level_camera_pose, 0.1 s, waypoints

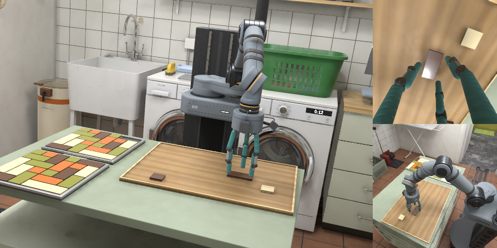R 233 530 1373, 0 100 0, 70 0 -71, 71. Camera 573, 3 27 96, 100 -9 0
R558633593500600500570500429071

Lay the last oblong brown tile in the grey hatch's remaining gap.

R558633593500600500571500430071
